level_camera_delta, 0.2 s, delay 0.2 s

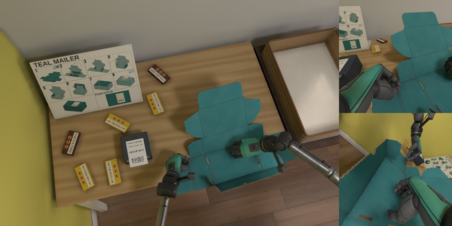R 326 1303 324, -4 99 14, -99 -2 -15, 50, tips 15 14 124, 21 79 125, 4 79 125, -12 80 122, -28 82 109. L 76 1282 279, 53 83 15, 28 0 -96, 0, tips 14 -43 124, 22 -52 126, 4 -53 124, -12 -51 122, -27 -53 109. Base. Camera 2121, 0 93 37, 100 0 0

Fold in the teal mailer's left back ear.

R502516500499501500485t507508500i500497500m500500500l500500500 L493511595500499501500t501497499i499503499r500499500l500500500 B500500500
